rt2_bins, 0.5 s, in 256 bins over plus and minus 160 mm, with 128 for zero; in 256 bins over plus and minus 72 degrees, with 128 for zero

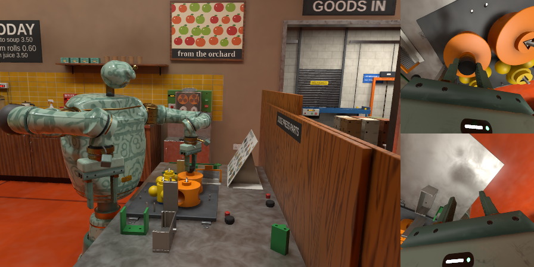R 521 -405 1099, 0 -1 -100, -25 -97 1, 54. L 357 219 1017, 0 0 -100, -4 -100 0, 38. Base. Camera 1161 -867 1418, -56 81 -17, 82 57 2

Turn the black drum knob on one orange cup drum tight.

0 128 128 128 128 128 128 129 128 128 128 127 129 28 255 128 128 128
